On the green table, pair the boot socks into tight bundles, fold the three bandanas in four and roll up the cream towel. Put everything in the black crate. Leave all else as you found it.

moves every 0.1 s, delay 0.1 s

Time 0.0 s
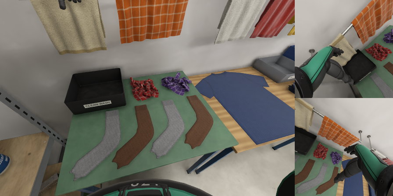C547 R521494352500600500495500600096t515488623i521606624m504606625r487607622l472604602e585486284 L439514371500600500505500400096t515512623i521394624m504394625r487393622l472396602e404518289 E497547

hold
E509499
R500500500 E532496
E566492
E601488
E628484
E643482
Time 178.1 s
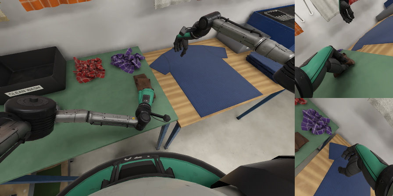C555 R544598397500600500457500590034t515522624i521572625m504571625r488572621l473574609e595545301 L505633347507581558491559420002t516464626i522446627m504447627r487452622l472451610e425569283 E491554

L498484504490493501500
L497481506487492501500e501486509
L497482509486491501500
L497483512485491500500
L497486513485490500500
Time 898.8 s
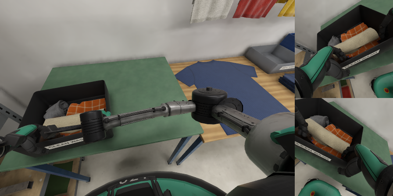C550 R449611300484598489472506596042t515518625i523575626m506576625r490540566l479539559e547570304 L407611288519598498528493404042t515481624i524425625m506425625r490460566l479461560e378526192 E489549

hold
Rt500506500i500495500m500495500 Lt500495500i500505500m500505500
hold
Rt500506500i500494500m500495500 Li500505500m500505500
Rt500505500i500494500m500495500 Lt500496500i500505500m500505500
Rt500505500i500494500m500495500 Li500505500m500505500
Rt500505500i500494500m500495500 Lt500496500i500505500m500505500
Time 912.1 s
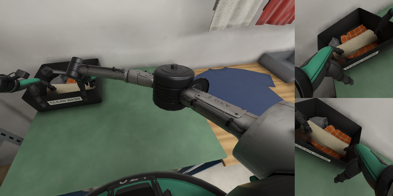C550 R422608352484598489480507598096t515488623i524606624m506606625r490540566l479539559e516549303 L380608343519598497519493402096t515512623i524394624m507394625r490460566l478461560e375539238 E489549

R500483499 L500483499
R501481499 L500481499
R501480498 L501479499
R501479497 L501479497
R501478496e504485506 L501479496
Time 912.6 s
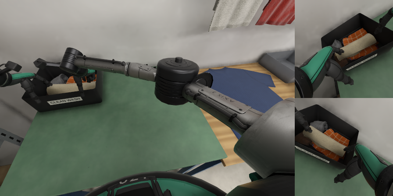C550 R423600352484598489480507598096t515488623i524606624m506606625r490540566l479539559e517546304 L380599343519598497520493402096t515512623i524394624m507394625r490460566l478461560e374537237 E489549

R501478496e504481506 L501479495
R501480495e504484505 L502480495
R501482495 L501481495
R501485495 L501484496
R501486496 L501487496
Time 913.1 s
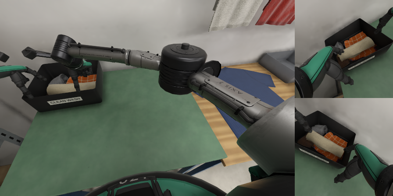C550 R423589349484598490480507598096t515488623i524606624m506606625r490540566l479539559e519539307 L380589341519598497520493402096t515512623i524394624m507394625r490460566l478461560e374534234 E489549

R500490497 L501490497
R500493498 L501493498
hold
hold
hold
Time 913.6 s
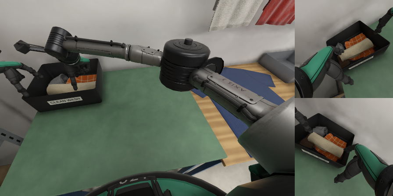C550 R423585348484598489480507598096t515488623i524606624m506606625r490540566l479539559e520537308 L380585340519598497520493402096t515512623i524394624m507394625r490460566l478461560e373533232 E489549

hold
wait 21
B497499500
B488497500
B473494500
B459490500
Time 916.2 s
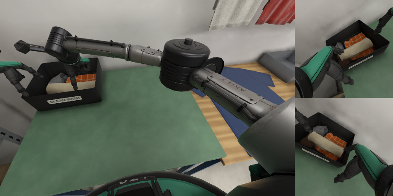C551 R424586348484598489480508598096t515488623i524606624m506606625r490540566l479539559e520537307 L381586339520598496519492402096t515512623i524394624m507394625r490460566l478461560e374533231 E489549

L503494492 B448487500
B441485500
B439485500
B442486500
B450488500
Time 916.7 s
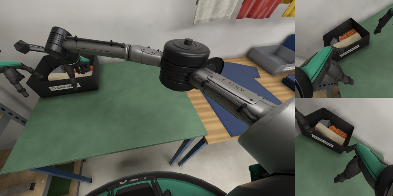C550 R423584348484598490480507598096t515488623i524606624m506606625r490540566l479539559e518537311 L380584340519598497520493402096t515512623i524394624m507394625r490460566l478461560e371533236 E489549

B460490500
B475494500
B489497500
hold
hold
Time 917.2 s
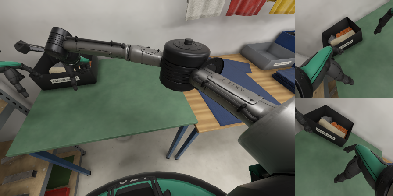C550 R423584349483598490480507598096t515488623i524606624m506606625r490540566l479539559e519537309 L380584340519598498520494402096t515512623i524394624m507394625r490460566l478461560e372533234 E489549

hold
hold
hold
hold
hold
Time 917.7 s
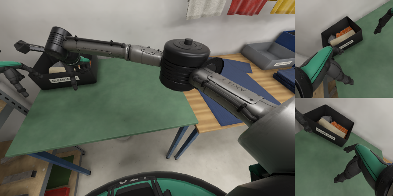C550 R423585348484598489480507598096t515488623i524606624m506606625r490540566l479539559e520537308 L380584340519598497519493402096t515512623i524394624m507394625r490460566l478461560e373533233 E489549

hold
hold
hold
hold
hold
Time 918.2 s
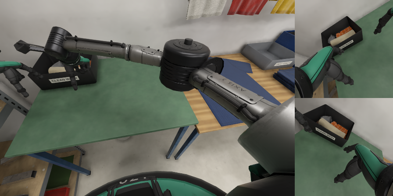C550 R423585348484598489480507598096t515488623i524606624m506606625r490540566l479539559e520537307 L380585339520598497519493402096t515512623i524394624m507394625r490460566l478461560e373533232 E489549

hold
hold
hold
hold
hold
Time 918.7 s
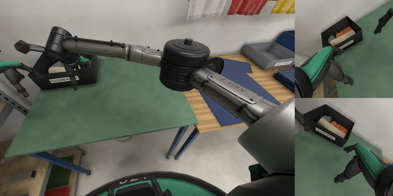C550 R423585348484598489480507598096t515488623i524606624m506606625r490540566l479539559e520537307 L380585339520598497519493402096t515512623i524394624m507394625r490460566l478461560e373533232 E489549

hold
hold
hold
hold
hold
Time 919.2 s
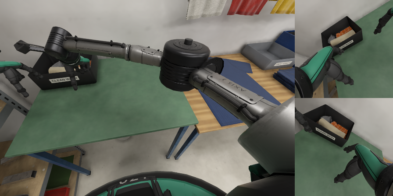C550 R423585348484598489480507598096t515488623i524606624m506606625r490540566l479539559e520537308 L380585339520598497519493402096t515512623i524394624m507394625r490460566l478461560e373533232 E489549

hold
hold
hold
hold
hold
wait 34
done
